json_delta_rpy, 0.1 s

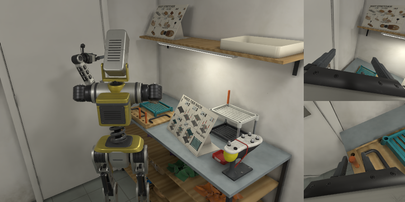R 669 43 102, 68 29 -67, 39 -92 0, 42. L 491 220 575, 90 -43 -7, -43 -90 -7, 110. Base. Camera -1224 -275 914, 92 5 -38, 4 -100 -3

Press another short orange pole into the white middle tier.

{"right": {"position": {"x": 0.5, "y": 0.6, "z": -0.7}}}
